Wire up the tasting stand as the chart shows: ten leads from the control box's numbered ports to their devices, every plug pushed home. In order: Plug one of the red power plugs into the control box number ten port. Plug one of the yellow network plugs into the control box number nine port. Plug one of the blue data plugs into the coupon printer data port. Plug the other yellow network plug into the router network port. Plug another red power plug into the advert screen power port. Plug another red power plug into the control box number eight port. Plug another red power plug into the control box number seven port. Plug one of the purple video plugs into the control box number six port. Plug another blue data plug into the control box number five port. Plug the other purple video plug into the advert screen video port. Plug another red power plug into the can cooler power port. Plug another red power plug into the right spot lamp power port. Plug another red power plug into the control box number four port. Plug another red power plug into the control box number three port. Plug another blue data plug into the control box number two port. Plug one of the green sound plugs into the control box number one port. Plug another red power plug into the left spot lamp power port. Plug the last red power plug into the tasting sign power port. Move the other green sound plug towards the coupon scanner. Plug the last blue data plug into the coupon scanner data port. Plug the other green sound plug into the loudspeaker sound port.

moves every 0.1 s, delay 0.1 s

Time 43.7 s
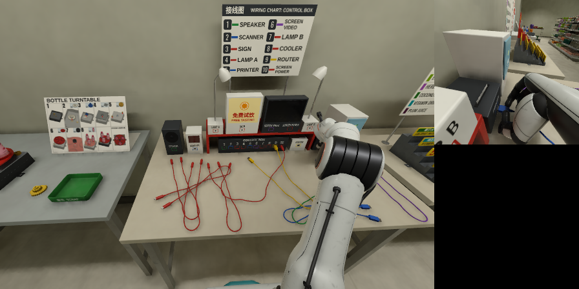C537 R650645441504586552600499494003t524549654i526582657m509564589r485561579l469559572e567561319 E497537

R498498503
R498498504500501500500
R497498506501502500500
R497498507500502500500
R497497508500502499500
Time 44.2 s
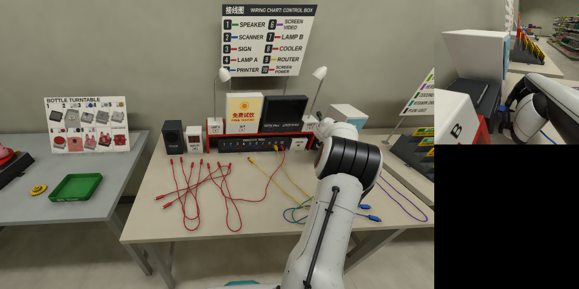C537 R650645441505585552600500492002t523549654i526582657m509564589r485561579l469559572e567562320 E497537

R497498509
R497499510
R497498509
R497498508
hold
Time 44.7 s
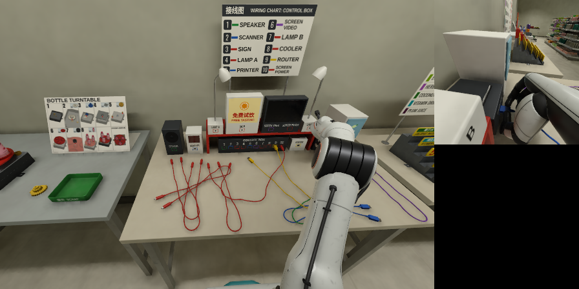C537 R650644443506585552599499490002t521550653i526582657m509564589r485561579l469559572e567564322 E497537

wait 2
R498499503t503511496i502487494
R499499499t501500500i500499500
Rt500499500i500501500
Rt500498500i500502500
Rt500498500i500502500
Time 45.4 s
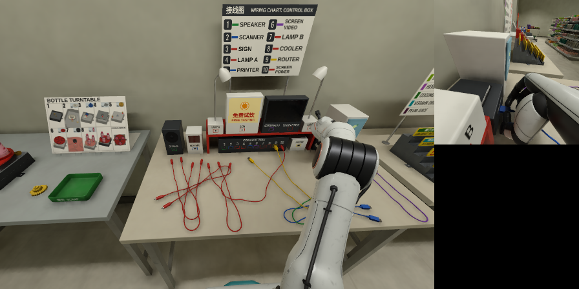C537 R650644443506585552600499490004t521549654i525583658m509564589r485561579l469559572e567563321 E497537

Rt500497500i500502500
Rt501493500i499508499m500498506r500498505l501498504
Rt503495501m500497510l500498504
Ri499505499m500497511r500497509l501497508
Rt502500501i500500499m500500509r500499506l501499505
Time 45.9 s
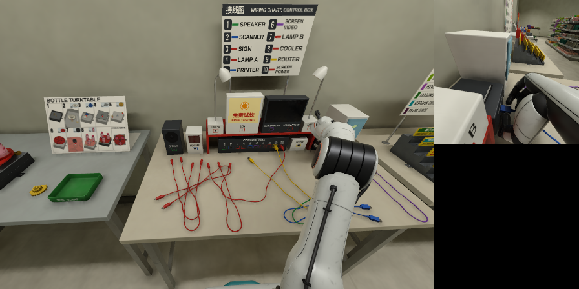C537 R650645443506585552600499491011t521543654i525589657m509563593r485560582l469558574e567563321 E497537

Ri500499500m500501506r500500505l501500504
Rt501500500r500500503l501500502
R499498498r500500503l500500502
Rm499500501r500500503l500500502
Rr500499502l501500502
